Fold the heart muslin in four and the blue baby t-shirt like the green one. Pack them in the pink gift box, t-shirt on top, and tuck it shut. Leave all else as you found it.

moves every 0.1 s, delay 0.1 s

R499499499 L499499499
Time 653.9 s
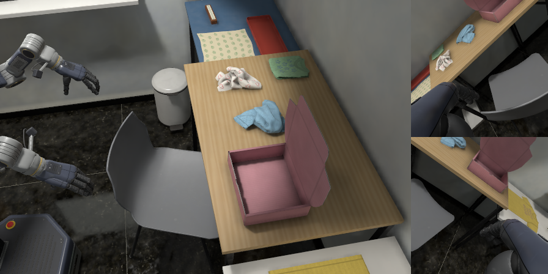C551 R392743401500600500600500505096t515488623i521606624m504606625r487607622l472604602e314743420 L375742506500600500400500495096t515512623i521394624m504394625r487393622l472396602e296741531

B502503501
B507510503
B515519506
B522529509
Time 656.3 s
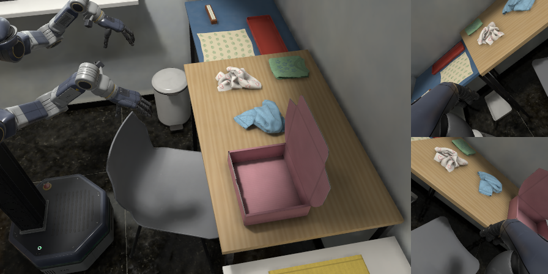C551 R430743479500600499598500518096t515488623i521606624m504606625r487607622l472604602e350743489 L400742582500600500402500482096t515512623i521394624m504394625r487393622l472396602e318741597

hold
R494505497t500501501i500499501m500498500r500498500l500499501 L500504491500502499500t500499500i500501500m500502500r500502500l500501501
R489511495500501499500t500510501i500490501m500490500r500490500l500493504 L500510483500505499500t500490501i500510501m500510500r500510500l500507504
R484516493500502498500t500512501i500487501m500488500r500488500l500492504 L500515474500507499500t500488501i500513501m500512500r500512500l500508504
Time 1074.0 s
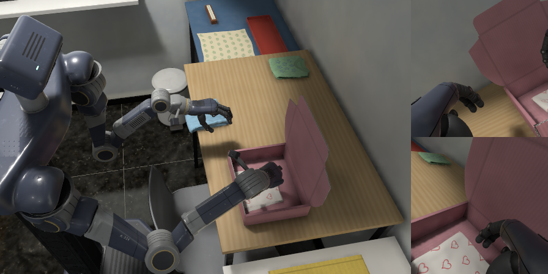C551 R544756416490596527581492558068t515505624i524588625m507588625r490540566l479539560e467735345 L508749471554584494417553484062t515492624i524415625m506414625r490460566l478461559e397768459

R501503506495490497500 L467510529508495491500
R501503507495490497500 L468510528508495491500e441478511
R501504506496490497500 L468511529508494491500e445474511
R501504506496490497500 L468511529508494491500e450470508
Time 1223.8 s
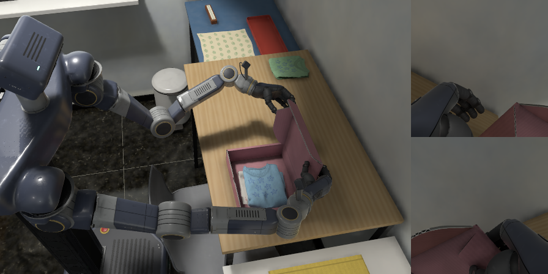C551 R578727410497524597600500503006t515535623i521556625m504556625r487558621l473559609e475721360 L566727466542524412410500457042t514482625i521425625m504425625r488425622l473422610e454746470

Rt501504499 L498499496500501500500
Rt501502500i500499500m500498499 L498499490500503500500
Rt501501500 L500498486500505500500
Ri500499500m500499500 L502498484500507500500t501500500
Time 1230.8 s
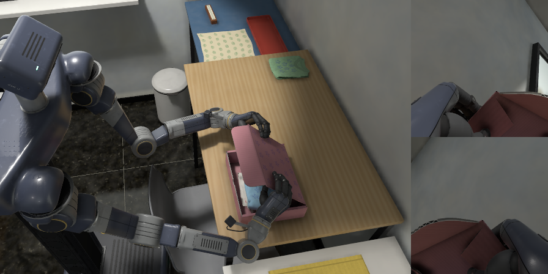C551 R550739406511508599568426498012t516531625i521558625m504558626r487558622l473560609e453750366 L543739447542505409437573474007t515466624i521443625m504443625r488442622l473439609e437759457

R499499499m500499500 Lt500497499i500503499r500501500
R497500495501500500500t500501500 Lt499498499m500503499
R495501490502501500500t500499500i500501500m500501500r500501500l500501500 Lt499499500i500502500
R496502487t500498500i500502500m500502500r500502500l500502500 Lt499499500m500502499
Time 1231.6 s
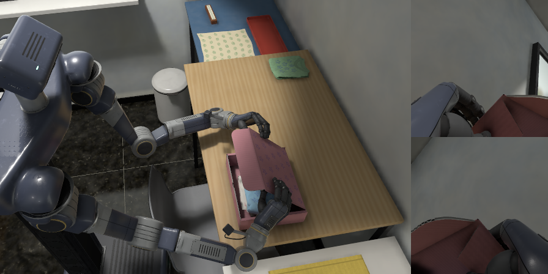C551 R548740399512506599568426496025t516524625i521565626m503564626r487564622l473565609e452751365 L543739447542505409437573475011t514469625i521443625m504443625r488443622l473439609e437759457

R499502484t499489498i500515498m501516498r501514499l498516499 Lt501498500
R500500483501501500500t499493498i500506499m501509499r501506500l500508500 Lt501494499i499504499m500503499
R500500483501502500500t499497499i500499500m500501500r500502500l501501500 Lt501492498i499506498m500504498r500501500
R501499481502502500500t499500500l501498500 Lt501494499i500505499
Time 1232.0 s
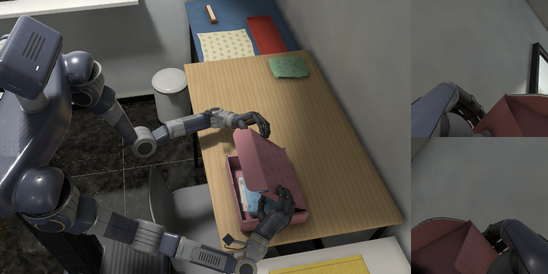C551 R549742392513505599568427495054t515511623i521579625m505580624r488578621l472581609e453751362 L544739447542505409437573474012t515468624i521441626m504442626r488443622l473439609e437759457

R502497481503503500500t500504501i500499501m500500501r500498500l500497500 Lt501496499
R502493480499504500500t501525497i500491499m500497499l500497500 Lt501498500i500504499
R501488481493505500500t504543491i499482497m500493498r500496500 Lt500499500
R500482482489506501500t505548486i499475494m500489497r500495499 Li499503499m500502500
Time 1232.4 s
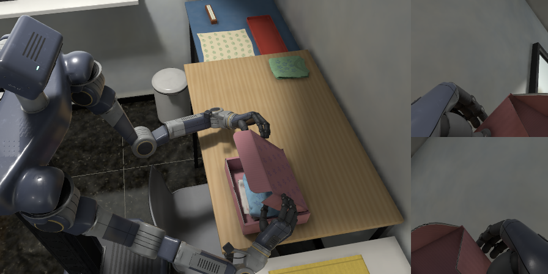C551 R550740384518506598568427492047t515516623i521579625m504578625r488576621l473577609e453751359 L544739447542505409437573475007t516466624i521443626m504445625r488444622l473439609e437759457

R498478484486508501500t502531491i499473494r500495499 Li500497500m500496501r500497500l500499500
R496476487484508501500t500518495i500476495m500491498r500496500l500496500
R495475491484508501500t497496504i501488498m500495501r500498500l500491500
R496476493485508501500t496488507i501497501l500490500
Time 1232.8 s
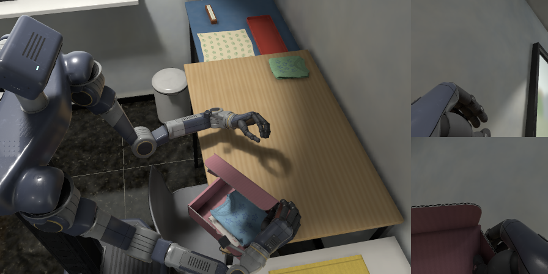C551 R550732377529527592568427500001t518548616i520562622m504567622r488570621l473574609e450754358 L543739447542505409437573474009t515466624i521442625m504442625r488441622l473439609e437759457

R496476495485508501500t496485506i500500501m500499502l500493500
R494475498484509501500t498491503i500501501m500499501r500501501l500494500
R493476502484509501500t500488502i500508502m500503501r500499501l500504500
R490477509485508501500t501483502i500515502m500511501r500507501l500512500
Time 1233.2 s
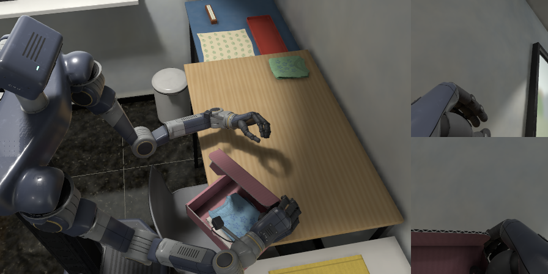C551 R549722375540548578570429508015t514533623i521561624m504565624r488570621l473564609e449754356 L544739447542505409437573474009t515466624i521441625m504441625r488441622l473438609e437759457

R488477517485508501500i500514501
R485478527485509501500l500508500
R482478534485509501500
R481479539484508502500
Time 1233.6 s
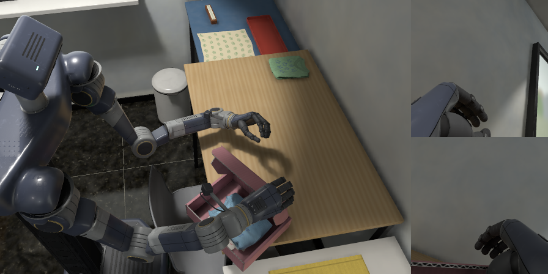C551 R544713383548564560572432514043t515518624i521576625m504576625r488577622l473578609e449754357 L543739447542505409437573474009t515466624i521441625m504441625r488441622l473438609e437759457

R482481540485508502500
R483489542487508501500
R485496544488507500500
R487501545490506501500
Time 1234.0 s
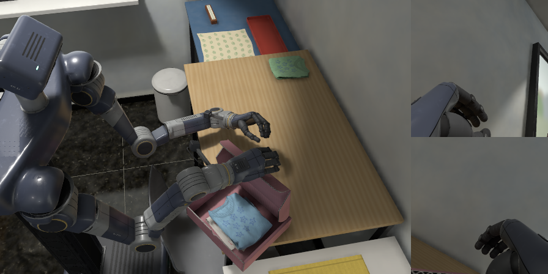C551 R536707400553576539575437519044t515517624i521576625m504576625r488577622l473578609e451752364 L543739447542505409437573474009t515466624i521441625m504441625r488441622l473438609e437759457

R488503545491505501500
R488505546491505501500
R488506546491505501500
R489509545493504500500t500501500
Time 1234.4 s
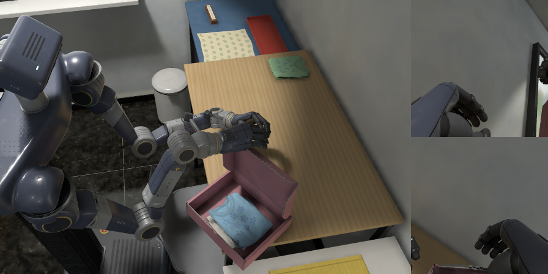C551 R531709420554581524578441522044t515517624i521576625m504576625r488577622l473578609e451750374 L543739447542505409437573474009t515466624i521441625m504441625r488441622l473438609e437759457

R491511542495503500500
R493510531497501500500
R495508519
R497505508
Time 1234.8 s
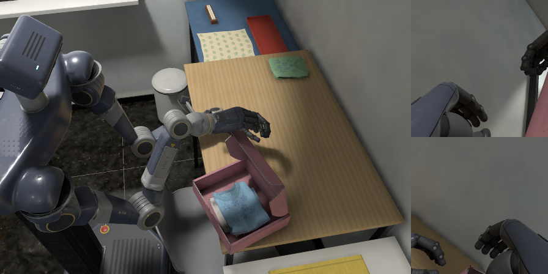C551 R527713435555582516579443523043t515518624i521576625m504576625r488577622l473578609e450748381 L543739448542504409437573474009t515466624i521441625m504441625r488441622l473438609e437759457

Rt501499500
hold
hold
hold
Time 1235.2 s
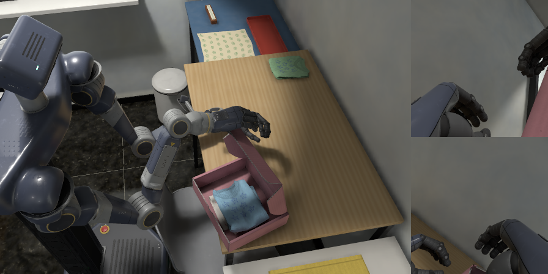C551 R527714437555582516579443523044t515518624i521576625m504576625r488577622l473578609e449748382 L543739447542505409437573474009t515466624i521441625m504441625r488441622l473438609e437759457

hold
R501499499
hold
hold
R499500499
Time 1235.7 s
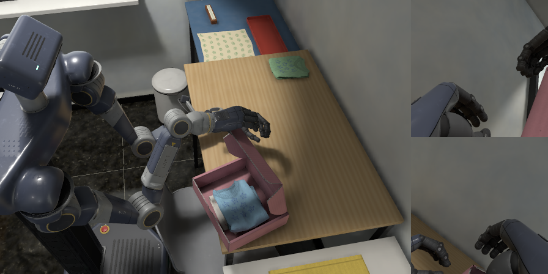C551 R528714437555582516579443523044t515517624i521576625m504576625r488577622l473578609e450748382 L543739448542505409437573474009t515466624i521441625m504441625r488441622l473438609e437759457

hold
Rt500503500i500497500m500497500r500496500l500498500 L499499500
R498500499500499501500t500505500i500495500m500495500r500495500l500496500 L500499505500499503500
R498501499499498501500t500505500m500495500r500495500 L502499511499497506500
R498501499499497501500t500505500i500495500m500495500r500495500l500496500 L503499516497495509500
R497502498500496502500t500499500i500495500m500495500r500495500l500496500 L504500520496494511500
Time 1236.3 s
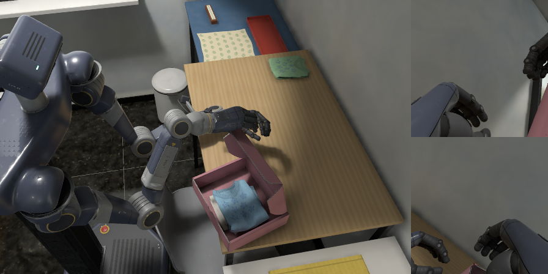C551 R527715437554583517579443525036t515521624i521572625m504572625r488572622l473575609e450748382 L544739450544506410434570473009t515466624i521441625m504441625r488441622l473438609e437759458

R497502497500496502500m500495500r500494500l500496500 L506501520496493512500
R498502497499497502500t500497500i500495500m500495500r500494500l500496500 L508503518497493513500
R498502497499497502500i500495500m500495500r500494500l500495500 L509506515497493513500
R498502498500496501500i500495500m500495500r500494500l499495500 L510508514497493513500
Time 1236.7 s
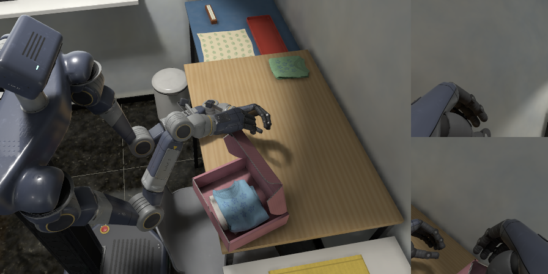C551 R527716436551584519579446529031t515520624i521567625m504566625r488565622l473570609e450748381 L547740459551509414426556462009t515466624i521441625m504441625r488441622l473438609e435760459

R497502498500496501500i500495500m500495500r500494500l499495500 L511509512497493513500
R497501498499497502500i500495500m500495500r500494500l500495500 L512509511497493512500
R497501498499497502500i500495500m500495500r500494500l500494500 L512509510497493512500
R497501498499497502500i500495500m500495500r500494500l500494500 L512510510496493513500
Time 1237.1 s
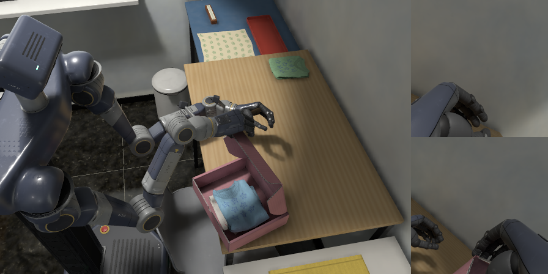C551 R526717436548586520578448534025t515520624i521560625m504560625r488558622l472564609e450748380 L553745465557515419422539452009t515466624i521441625m504441625r488441622l473438609e435760460

R496501498500496502500i500495500m500495500r500495500l500494500 L512510510496493513500
R496500498500496501500i500495500m500495500l500494500 L512510510497493513500
R497501498500497501500i500495500m500495500r500499499l500495500 L512510511497493513500
Rt500512498i500497498m500499498r500497499l500495500 L513510511497493512500
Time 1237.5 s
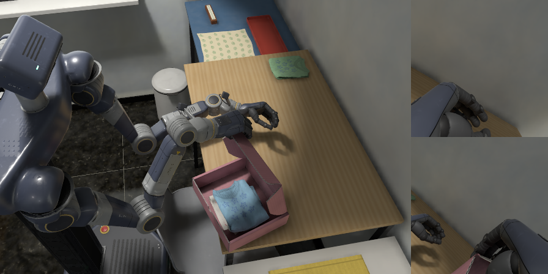C551 R525718435544587522578450539019t515520624i521554626m504553626r487553622l472556610e451748379 L559750470562522424421520442009t515466624i521441625m504441625r488441622l473438609e437759461

Rt501519497i500494497m500498498 L513509510497493512500
R499500499500500501500t501524494i499492495m500496497r501496498l501497499 L512509510497493512500
Ri499490495r501494497l502496498 L509507508498494510500
Rt501513495i499490495r501494497 L506504505498496507500
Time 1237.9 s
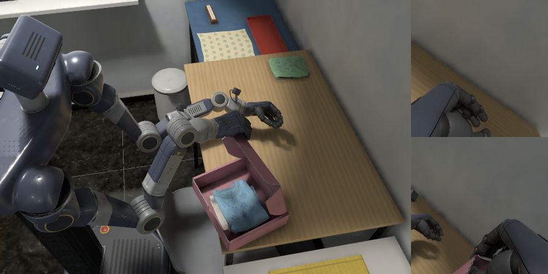C551 R524718435543587522578451540000t516535622i521550624m504551624r487551622l472552610e451748379 L564755476565530430426502433009t515466624i521441625m504441625r488441622l473438609e442756462

Rt501515494i499489495m500497498
R499500498500500500500t501516494
Rt502520493i500487495m501493498
R499499499i501484494
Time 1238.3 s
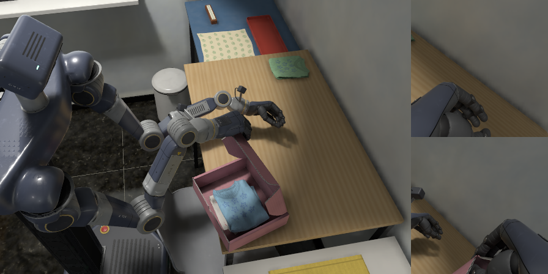C551 R525718435543587522578451540000t516536622i519549623m504550623r487549621l472551609e451748379 L566756477565532431428496431009t515466624i521441625m504441625r488441622l473438609e444755462

Rt502521492m501492497 L499499499
Ri502484493r501495498
Rl501498500
hold
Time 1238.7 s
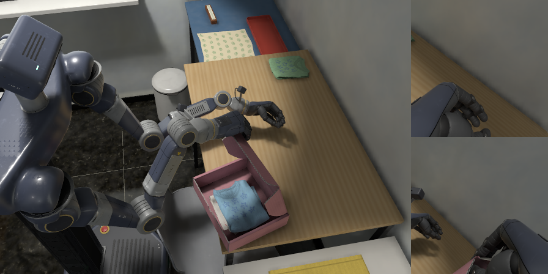C551 R525718435543587522577451540000t515535622i520547624m505548624r487548621l472550609e451748379 L566756477565532431428497431009t515466624i521441625m504441625r488441622l473438609e444755462

R501500501
R504500502500502500500
R509500505500503500500m500493496r501495498l500497499
R515501508500504500500
R520501511500505500500
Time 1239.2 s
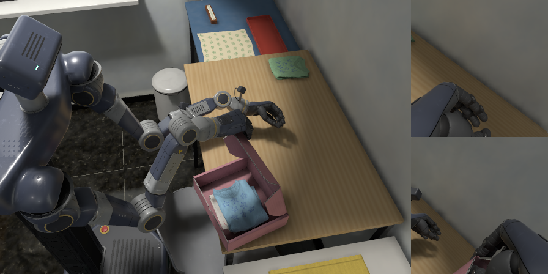C551 R527718436544587521578451539000t516535623i520547624m505548624r488548621l472550609e452747380 L566756477565532431428497431009t515466624i521441625m504441625r488441622l473438609e444755462

R523501512501506500500
R526501513501507500500
R529502514500508500500
R530503515500508500500m499492496
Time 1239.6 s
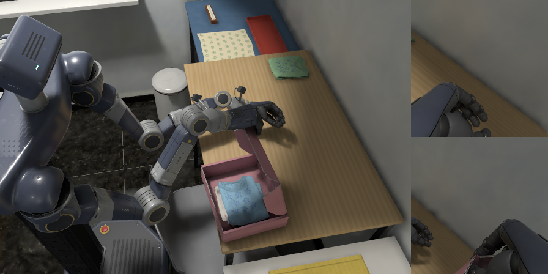C551 R537717442545587518581451532000t516535623i520547624m506547624r488546620l472548608e456742384 L566756477565532431428497431009t515466624i521441625m504441625r488441622l473438609e444755462

R530504516500508500500
R528504515500508500500t501521492i499483492l501500500
R524504513500507500500
R519503510501505499500
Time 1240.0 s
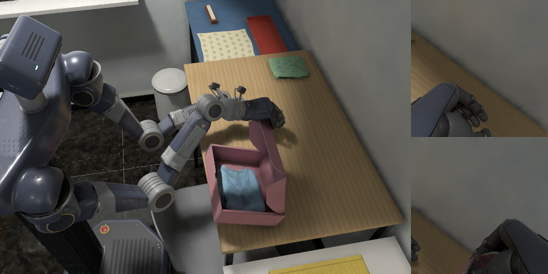C551 R549717448546588512585452522000t516535623i520548625m503546624r488546620l472548608e460732390 L566756477565532431428497430009t515466624i521441625m504441625r488441622l473438609e444755462

R515502507501504499500i499481490m502494496
R510502505
R506502503501501498500
Ri499484492m500493496r501498499
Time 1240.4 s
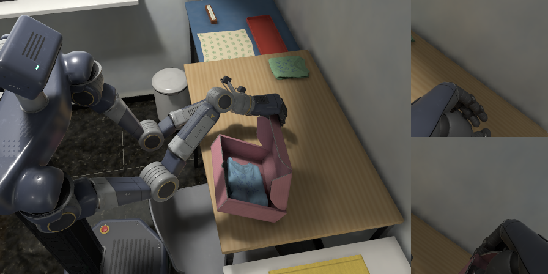C551 R556718451546588509587453517000t516534623i520547624m505546624r488546620l473548609e462725393 L566756477565532431428497431009t515466624i521441625m504441625r488441622l473438609e444755462

hold
R500502500500501499500
hold
R499502500
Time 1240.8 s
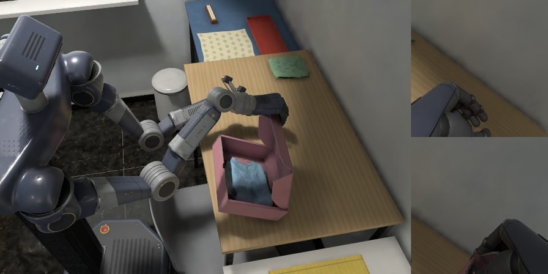C551 R557717452547588509586452516000t516534623i521548625m503546624r488546620l473549609e463725394 L566756477565532431428497431009t515466624i521441625m504441625r488441622l473438609e444755462

hold
Rt501522492r500499499
hold
R499502499
R498501499
R496499499
R492499499
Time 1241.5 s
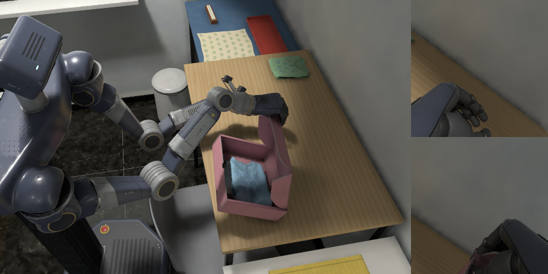C551 R557717452547588509586452516000t516534623i521548625m503546624r488546620l473549609e462725394 L566756477565532431428497431009t515466624i521441625m504441625r488441622l473438609e444755462

R489500499m502492495r500499500l500498499
R486501499
R484501499
R482503498
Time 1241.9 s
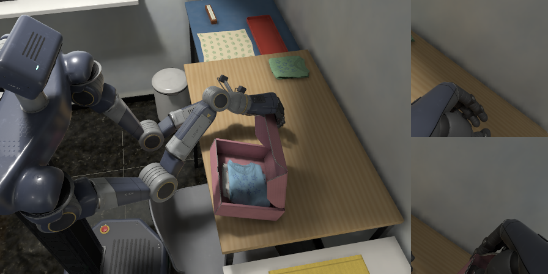C551 R552717452547588509586452516000t516534623i521548625m507546624r488546621l472548608e461727394 L566756477565532431428497431009t515466624i521441625m504441625r488441622l473438609e444755462

R482504498
R483505499
R485505500
R487506500t500521492m498491494l501499500
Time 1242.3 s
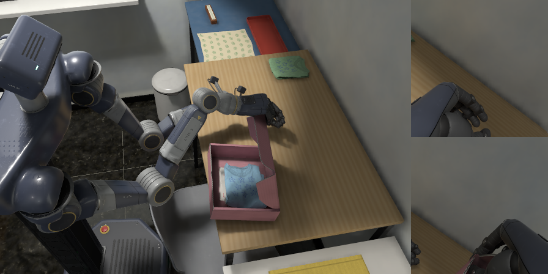C551 R545717451548587509586451516000t516535623i521548625m507546624r488546621l473547608e458732393 L566756477565532431428497431009t515466624i521441625m504441625r488441622l473438609e444755462

R489506499i498484492l500501501
R491505499
R493505499
R495505499
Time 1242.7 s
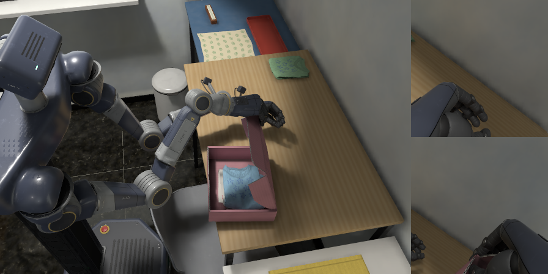C551 R541718451548587509586451516000t516535623i521548625m503546623r488546621l473548609e456735392 L566756477565532431428497431009t515466624i521441625m504441625r488441622l473438609e444755462

hold
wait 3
Rr500500501
Lt509496500i500490502m500497501
Rt500520493m502491494r500498499 Lt533483494i502464501m500479505r499489503l499497500
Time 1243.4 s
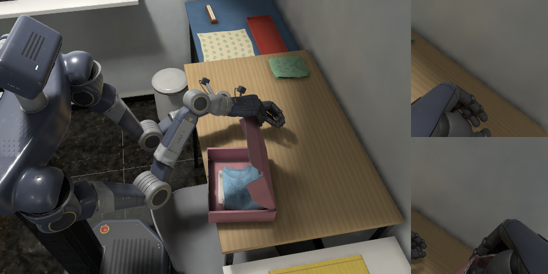C551 R539718451548587509586451516000t516535623i522548625m503546623r488546621l473548609e456736392 L566756477565532431428497431009t516466624i521441625m504441626r488441622l473438609e444755462

Lt546466480i504436488m499445502r497465503l494485501
Lt539452465i505431473m500421484r496436491l489464494
Lt510448457i503456476m501436477r496435479l488451483
Lt495463467i501481484r498457478l492459479
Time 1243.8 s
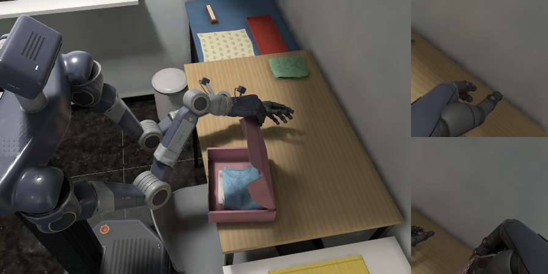C551 R539718451548587509586451516000t516535623i522548625m504546623r488545621l473548609e456736392 L566756477565532431428497431040t568425599i526369610m503372623r484390621l464412608e444755462

Lt495483484i500494493m501486488r499481486l497482488
Lt497494495i500500499m500496496r500491492l500493494
Lt500500501i499522511m500513507r501502501l501500500
Lt502503503i497546512m500540514r502526512l503512506
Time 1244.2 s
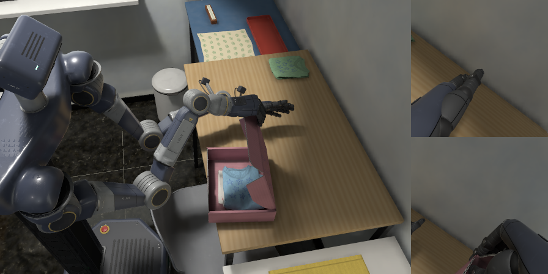C551 R539718451548587509586451516000t516535623i522548625m504546623r488545621l473548609e456736392 L566756477565532431428497431028t561399575i526361601m504351607r483359601l459382591e444755462

Lt501503503i497550502m500552508r503550510l506533509
Lt501502502i498536493m500546495r503551499l507541501
Lt502502501i500516493r502532494l505531495
Lt503503501
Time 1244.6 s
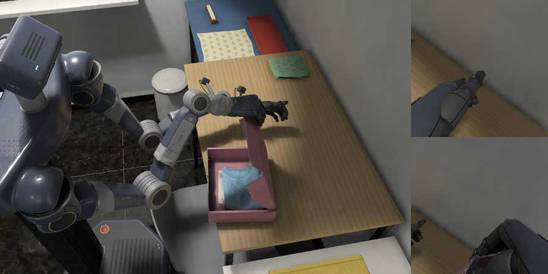C551 R539718451548587509586451516000t516535623i522548625m504546623r488545621l473548609e456736392 L566756477565532431428497431000t562401578i523417606m504410615r486413610l467421597e444755462

Rt500520492m501490493r501498499 Lt502503502m500503498r500505497l501505497
Rt500517494i498486493m501491494 Lt501502501l501503497
R499502499500500499500t500507498i499494498m500496498r500499500
R499499499500500496500t500499500i501500500m499500500r499501500
